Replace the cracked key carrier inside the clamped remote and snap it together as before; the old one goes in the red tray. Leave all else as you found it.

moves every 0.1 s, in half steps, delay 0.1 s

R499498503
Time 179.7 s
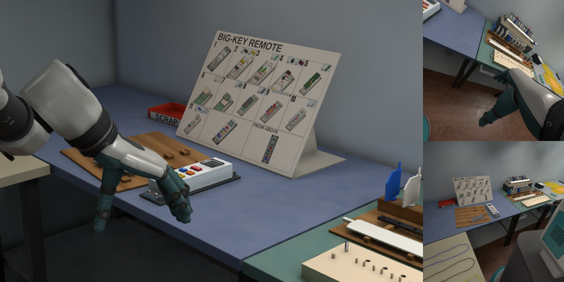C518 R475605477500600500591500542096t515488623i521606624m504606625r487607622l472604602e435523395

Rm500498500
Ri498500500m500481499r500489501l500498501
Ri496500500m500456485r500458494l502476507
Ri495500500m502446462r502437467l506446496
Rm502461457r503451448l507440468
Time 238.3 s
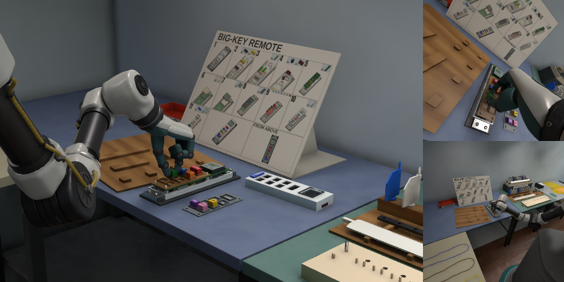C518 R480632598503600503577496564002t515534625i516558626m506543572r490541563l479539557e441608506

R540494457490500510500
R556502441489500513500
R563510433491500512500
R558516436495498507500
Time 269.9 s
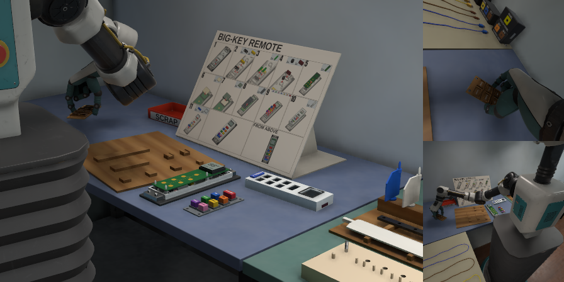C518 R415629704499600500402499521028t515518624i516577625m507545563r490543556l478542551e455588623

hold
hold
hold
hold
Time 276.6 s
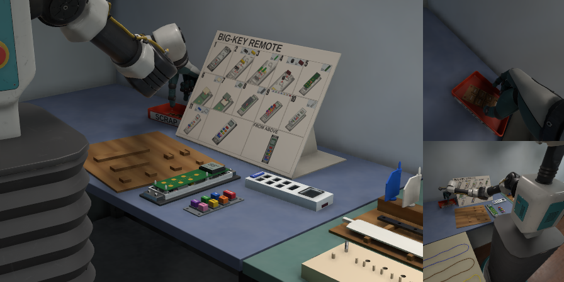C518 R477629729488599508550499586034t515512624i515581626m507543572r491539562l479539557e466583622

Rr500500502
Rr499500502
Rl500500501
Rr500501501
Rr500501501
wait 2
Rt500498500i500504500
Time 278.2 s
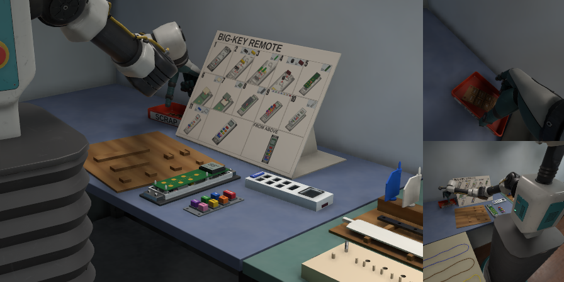C518 R478629729488599508550499586072t515488623i515605624m507544574r490540566l479539560e466583622

R491496496500492500500
R481494495500482500500
R464494493499466498500
R446494489500452496500
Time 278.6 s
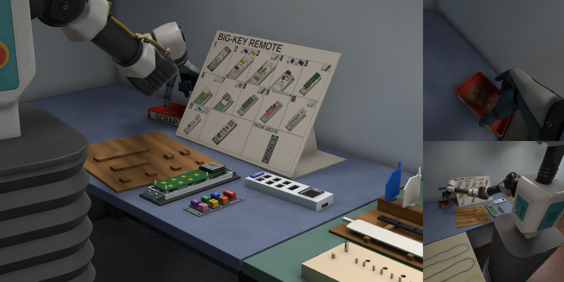C518 R474629729488599506540499592071t515487623i515604624m507544574r490540566l479539560e467583621

R425494476500440496500
R410496459501434497500
R402496440499436498500
R403496428501442497500
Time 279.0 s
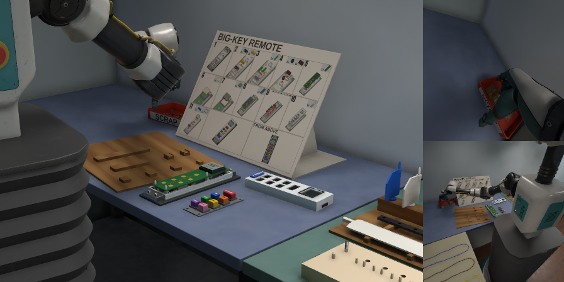C518 R458629722489599501500499600071t515487623i515604624m507544574r490540566l479539560e472584616

R406494418501448497500
R412496412499452498500
R418496406499456498500
R420496403499460498500
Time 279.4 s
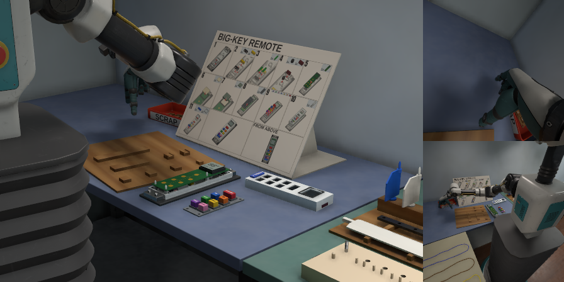C518 R441628706492600499468499595071t515487623i515604624m507544574r490540566l479539560e482583608

R425496400500462500500
R431496397500464500500
R435498392500466500500
R438496390499468498500
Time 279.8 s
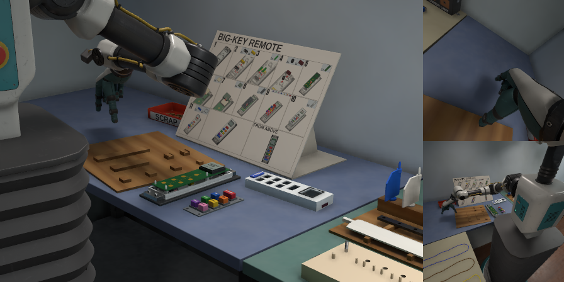C518 R428628687494600498446499584071t515487623i515604624m507544574r490540566l479539560e491578602

R445496389499468498500
R449496389500468500500
R450498386500470500500
R452498385500472500500
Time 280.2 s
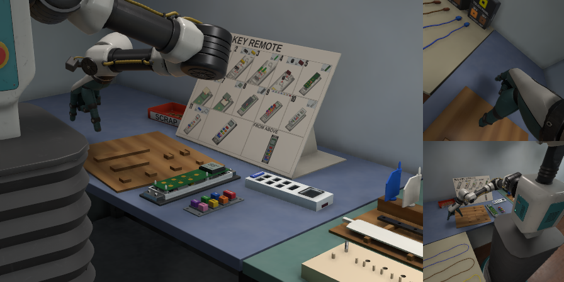C518 R418628666495600497429499571071t515487623i515604624m507544574r490540566l479539560e499566599

R454498388499472498500
R458498395499472498500
R464498419500478500500
R475498443500486500500
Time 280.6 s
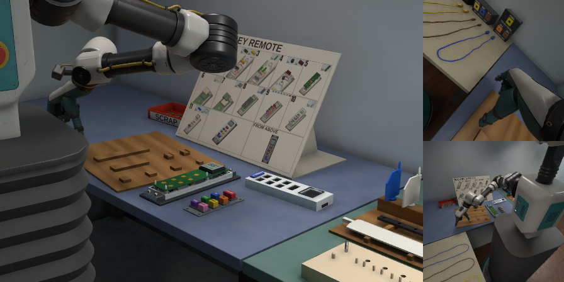C518 R411628646497600497418499558071t515487623i515604624m507544574r490540566l479539560e501567594

R485498469
R490500487
hold
R496500500500498500500
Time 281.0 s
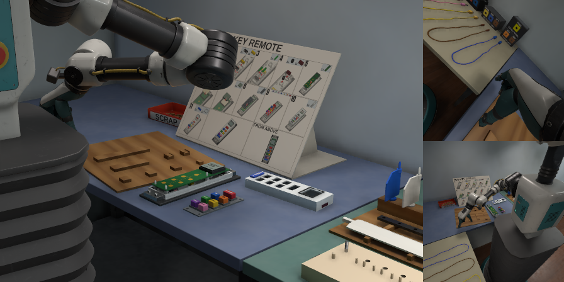C518 R409628642497600496417499555071t515487623i515604624m507544574r490540566l479539560e500573590

hold
hold
hold
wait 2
R494500501
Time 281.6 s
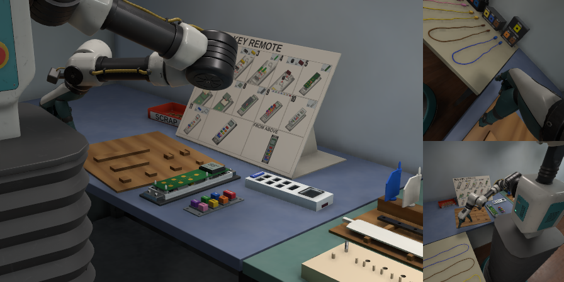C518 R409628642497600497416499555071t515487623i515604624m507544574r490540566l479539560e500572591

hold
hold
hold
hold
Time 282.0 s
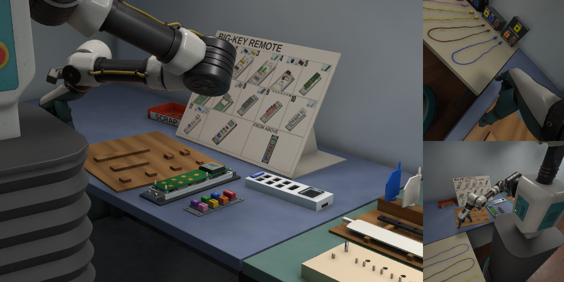C518 R409628642497600497416499555071t515487623i515604624m507544574r490540566l479539560e499575589

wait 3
B500500497
B500500490
B499499481
B498499471
B498499461
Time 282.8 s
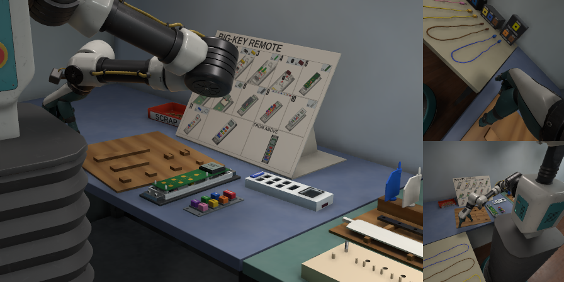C518 R413628642497600497418499558071t515487623i515604624m507544574r490540566l479539560e502575584

B497499452
B497499444
B496499438
B496498432
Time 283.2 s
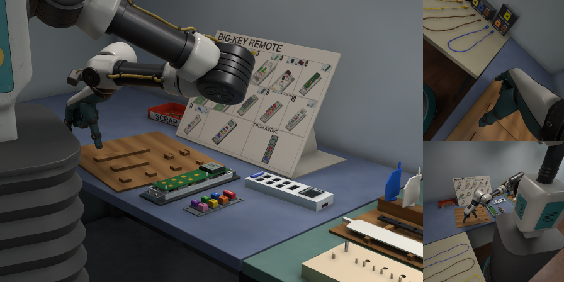C518 R430628637496600497428499569071t515487623i515604624m507544574r490540566l479539560e510575565

B496498426
B496498421
B496499418
B496498418
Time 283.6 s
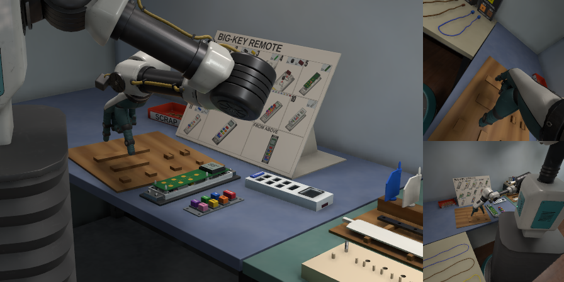C518 R453628626496600498445499583071t515487623i515604624m507544574r490540566l479539560e515575537

B495498417
B495498418
B495499420
B496498423
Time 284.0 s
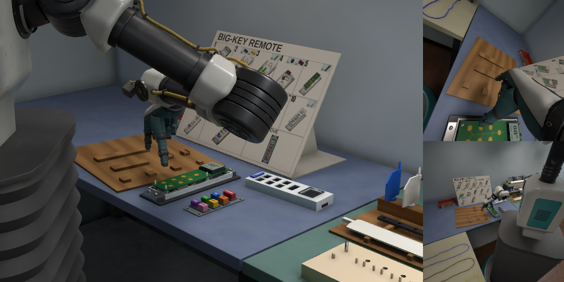C518 R475628608495600499467499594071t515487623i515604624m507544574r490540566l479539560e514575507

B496498429
B497499434
B497499439
B497499447
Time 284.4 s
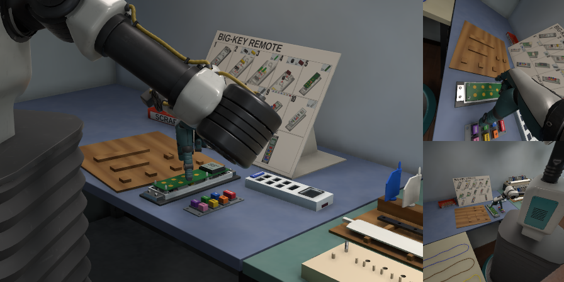C518 R490628589495600500487499599071t515487623i515604624m507544574r490540566l479539560e507575483

B497499456
B498499465
B499499474
B499500485
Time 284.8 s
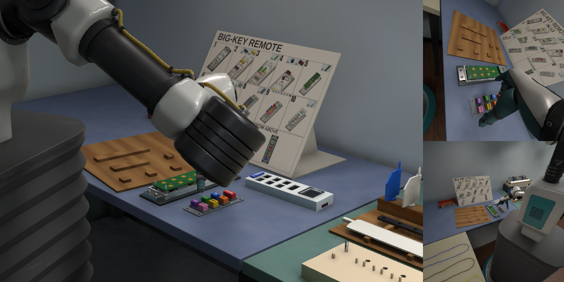C518 R496628576495600501499499600071t515487623i515604624m507544574r490540566l479539560e502575471

B500500494
hold
hold
hold
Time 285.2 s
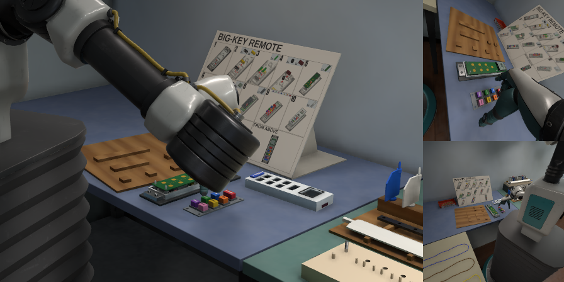C518 R497628574495600501501499600071t515487623i515604624m507544574r490540566l479539560e501575470

hold
hold
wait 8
R498502505500492500500t500514501i500491501
R499506507502482499500t500517500i500488501
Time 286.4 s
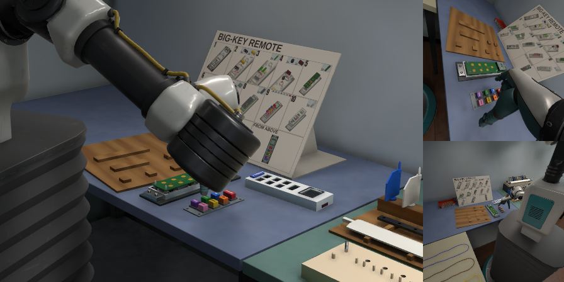C518 R497628574495600501501499600070t515488623i515603624m507544574r490540566l479539560e501575470

R502516512501466497500t500514497i500489500
R504522516500452496500t500510492i500495498
R505528520500440496500t500511485i500492488
R506528522502432495500t500508490i500490488
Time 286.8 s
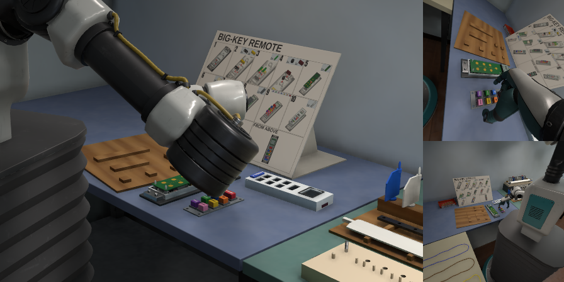C518 R498632576497600500476499597043t515508618i515589625m507544574r490540566l479539560e499582475

R505528520503434496500t500503502i501494497m500500499r500500499l500500499
R504524519501440497500t500500498i500499495m500500501r500501500l501500500
R502522515501454497500t500502496i500499499m499500500r500500499
R500518512501468497500t500507494i501495498m500500498r500500498l500500498
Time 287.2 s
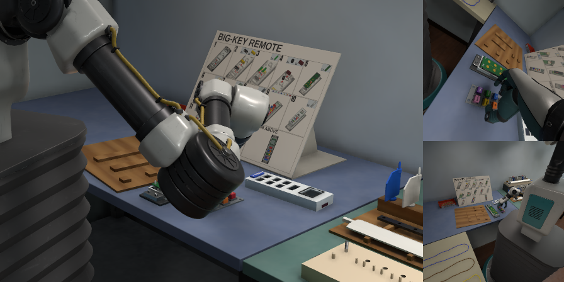C518 R500638580499600500439499579032t516514612i515580614m506544574r490540566l479539559e495594487

R498510505501484497500t500499498i500499495m500499500r500500501l499500500
R500502500499494498500t500499502i500499499r500500501l500500501
R500498500t500503500i500496497m500500498r500500498l501500499
R500498500t500499499i500502498m500501501r500500501l501500500
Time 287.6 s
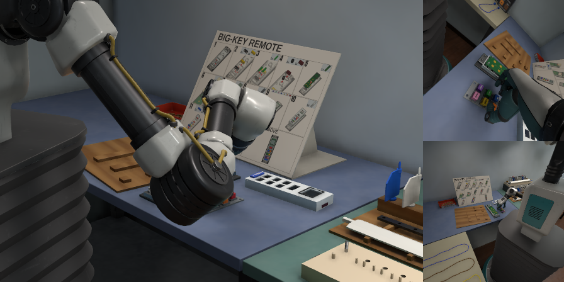C518 R500640580500600500431500572029t515516610i515578612m506543574r490540566l478539559e493597490

Rr500500501
Rt500496499i500504499m500500502
hold
hold
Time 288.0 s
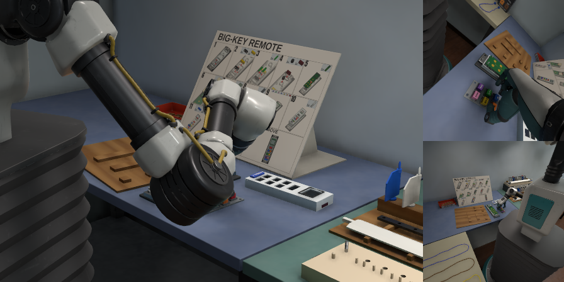C518 R500640580500600500431500572032t515515608i516579609m506544574r490540566l479539559e493597490

hold
hold
R499496498
hold
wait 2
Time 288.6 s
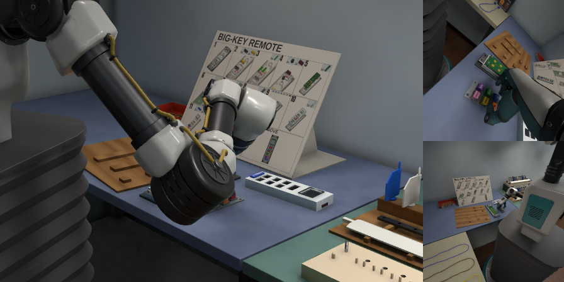C518 R500640580500600500431500572032t515514608i516580609m506544574r490540566l479539559e493597490

R502506495500502500500
R504514491500504500500
R503520489
R502520495500502500500
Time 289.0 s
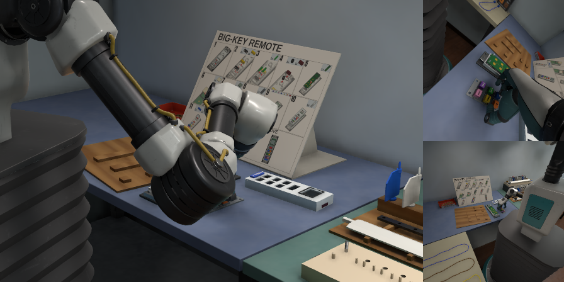C518 R501642579500600500432500574032t515514608i516580609m506544574r490540566l479539559e493596488

R499518498
R498516501
hold
R498502501
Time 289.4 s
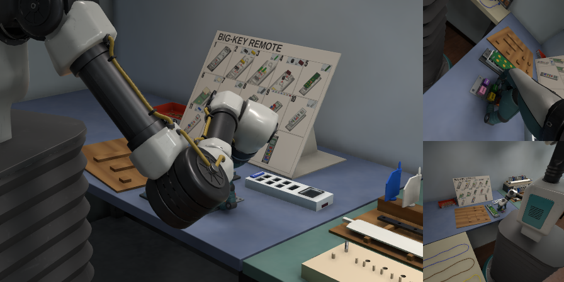C518 R501646578500600500433500574032t515514608i516579609m506544574r490540566l479539559e491598489

hold
Rt501505498i501495498
hold
hold
hold
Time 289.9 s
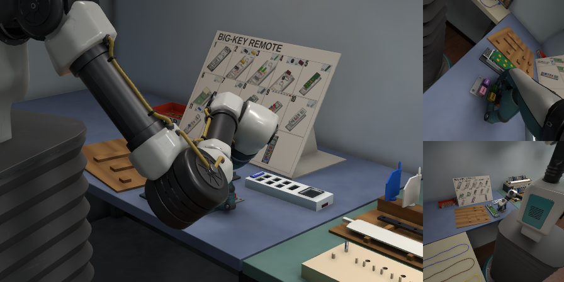C518 R501646578500600500433500574027t517518607i516577608m506544574r490540566l479539559e491598489

Rt500505499i501494498m500500498r500500498l500500499
Rt500509498i501490497m500500497r500500497l500500497
Rt500510498i501489497m500500497r500500497
Rm500500497r500500497l501501497
Rm500500497r500500497
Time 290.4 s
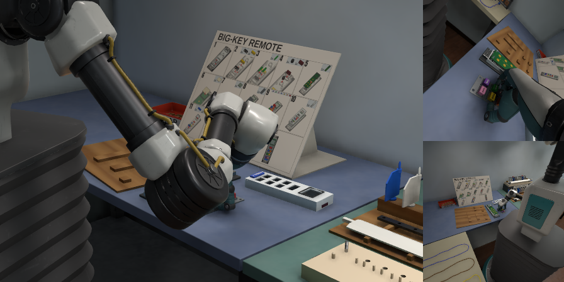C518 R501646578500600500433500574027t517518607i516577608m506544571r490540563l479539557e491598489

Rt500510497m500500497r500500497l501501498
Rm500500497r500500497l500500498
hold
R498490501m500500497r500501497l500500498
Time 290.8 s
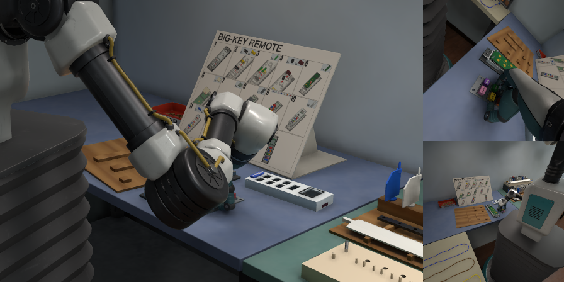C518 R501646578500600500433500574027t517518607i516577608m506544567r490540559l479540554e491598489

R498478501
R498458501m500500497l500501498
R497444502
R488440511m500501498r499501499l500501499
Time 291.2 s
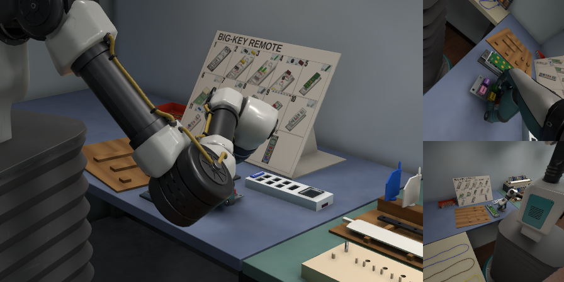C518 R501641578500600500433500574027t517518607i516577608m506544564r490541557l479541552e496594487

R476452523
R461472540499500503500
R448488554497500504500t499510497r500502499
R437494567497500504500
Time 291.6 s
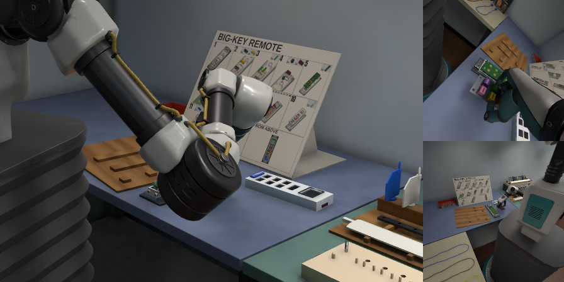C518 R496633583499600500433500574028t517518607i516577608m506545563r490542556l478541551e490601496

R434496571497500502500
R444496559497500502500
R459498541
R479498521
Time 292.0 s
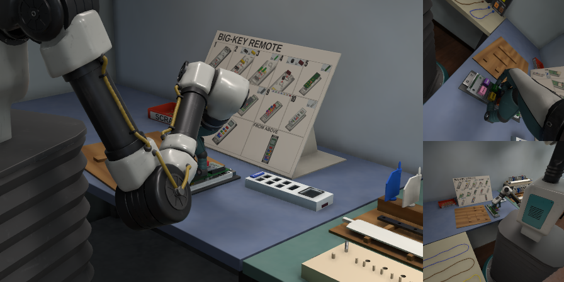C518 R485633596497600498433500574028t516518607i516577608m506545563r490543556l478541551e472613515

R491498508
hold
hold
hold
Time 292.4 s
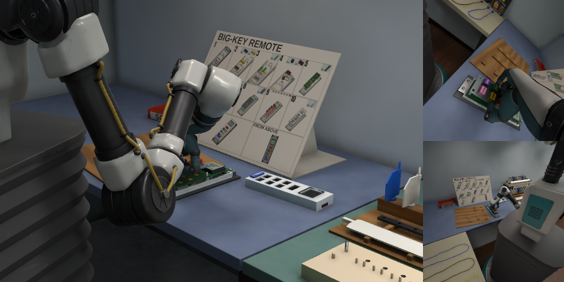C518 R483633597497600497433500574028t516518607i516577608m506545563r490543556l478541551e470613517

R498506501502498499500
R498516501503498498500
R498520501
R497518499
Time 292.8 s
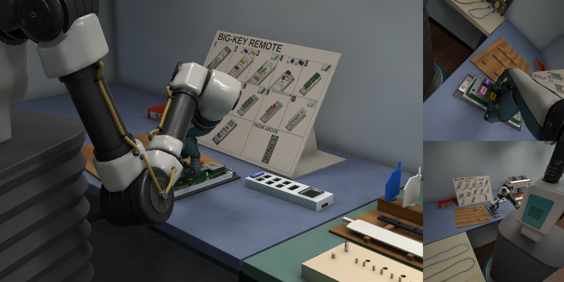C518 R483636598498600499432499573028t516518607i516577608m506545563r490543556l478541551e469614516

R497514499
R497512499
R498506501
hold
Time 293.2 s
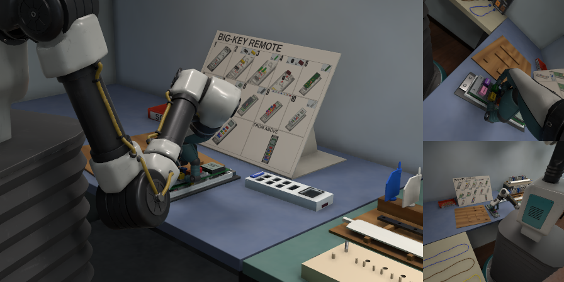C518 R483639598498600499432499573028t516518607i516577608m506545563r490543556l478541551e468614516

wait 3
Rt500505498i501494498
Rt499500500i500499500
Rt500498500i500502500
R497494499t499497502i499503502
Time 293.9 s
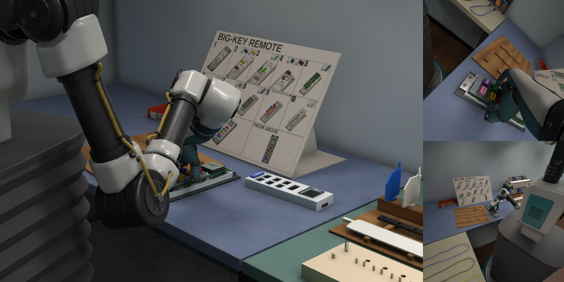C518 R483639598498600499432499573028t516518607i516577608m506545563r490543556l478541551e468614516

R497486499t500497502m500500502r500499501l500499501
R497478499t500498501i500501501m500499506r500499502l501498503
R498464501i500500499r500498506l501498505
R498456501i500499499m500500506r500499504l500499504
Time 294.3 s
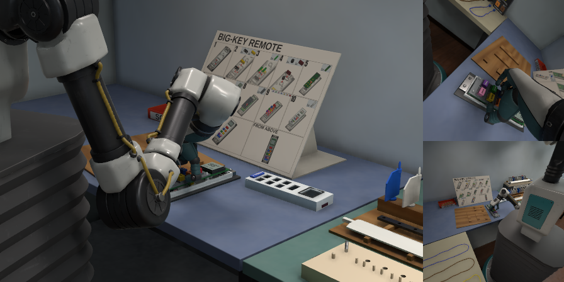C518 R483637597498600499432499573032t516515609i515580610m506544567r490542557l479540553e469614516

R498456501m500500506r500499506
R497466499r500499505l500500502
R497478499r500499503
Rm500500501r500500502l501500502
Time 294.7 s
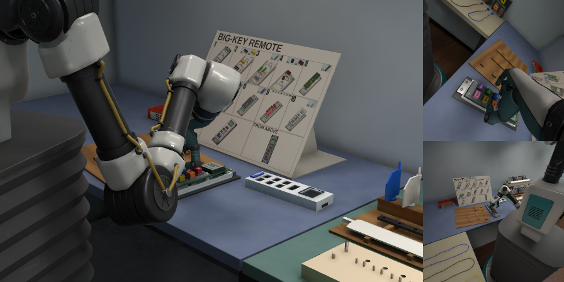C518 R483629598498600499432499573032t516515609i515579609m506544573r490540565l478539557e472613517

hold
Rl500500502
hold
Rt500499501i500501502m500500501l500500501
Rt501496507i501507509m499501512
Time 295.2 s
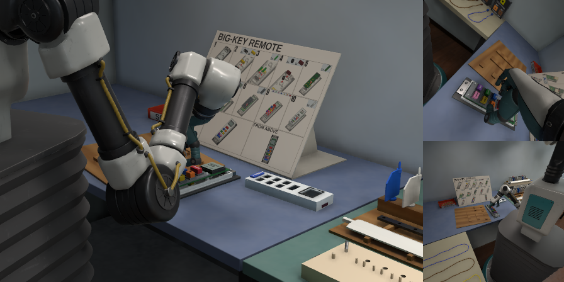C518 R483629598498600499432499573033t516514610i515580611m506544575r490540566l478539559e472613517

Rt503487513i502516514m498510532
Rt500479513i504522512m499539546
Rt500480507i507517505m501559536
Rt498488501i506507500m502546517
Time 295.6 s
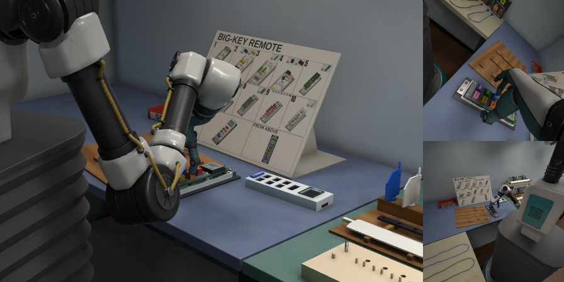C518 R483629597498600499432499573084t517493624i520604625m505580624r490540566l479539559e472613517

Rt498495499m502527502
hold
Ri501501500m500504499
hold
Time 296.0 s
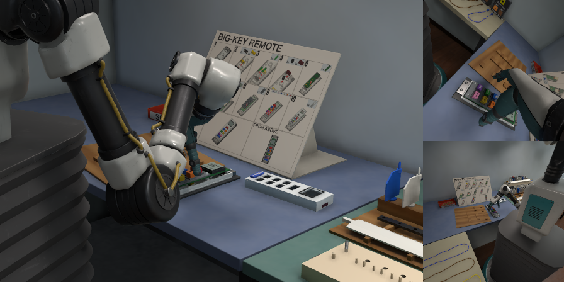C518 R483629597498600499432499573096t515488623i523606624m506606626r490540566l479539559e472613517

hold
hold
R509496500502508499500t500511501i500488501m500488500
R521496500502516499500
R542496497499532498500t500513501i500488500m500489500
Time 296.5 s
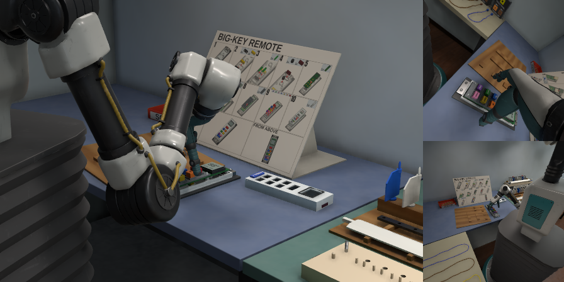C518 R484629598498600499434499575089t515495624i524598626m506599626r490540566l479539559e474612515

R562498495499548498500t500503500i499500500m500499500
R579498495499560498500t500510501i500496501m500495500r500500498l500500499
R586498493501566497500t500502500i500498500m500499500r500499500l501500500
R588496494501568497500t500509500i500493500m500495500r500500499l500500499
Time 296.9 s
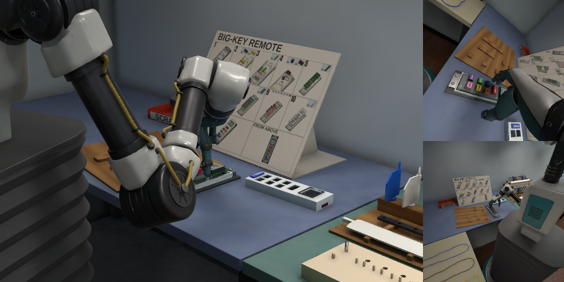C518 R497629597499600499462500592072t515505625i523592626m506592625r490540565l478539559e482608506

R588498494501570497500t500499500i500499500m500498500r500500501l500500501
R591498495501570497500t500504500i500499500m500496500l501500500
R589498496502570499500t500496500i500501500m500499500l500500501
R591496495502570499500m500501500
